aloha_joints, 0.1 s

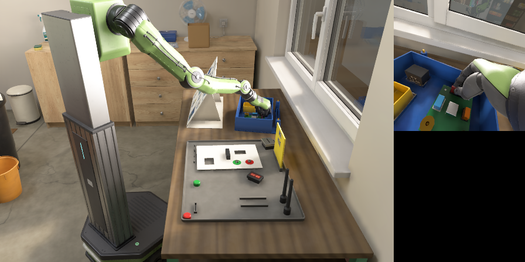R joints 31 24 41 -36 59, 628 -451 64, 29 14 -94, 52 -85 3, 0, tips 16 40 124, 24 53 125, 6 53 124, -10 43 55. Torso joints 826. Base. Camera -697 -1244 825, 63 60 -49, 68 -73 -2
[0.537, 0.412, 0.723, -0.629, 1.034, 0.00, 0.016, 0.040, 0.124, 0.024, 0.053, 0.125, 0.006, 0.053, 0.124, -0.010, 0.043, 0.055, 0.826, 0.000, 0.000, 0.000]

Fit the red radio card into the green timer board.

[0.548, 0.406, 0.682, -0.604, 1.028, 0.00, 0.021, 0.082, 0.097, 0.017, 0.028, 0.110, 0.004, 0.031, 0.109, -0.010, 0.043, 0.055, 0.826, 0.000, 0.000, 0.000]
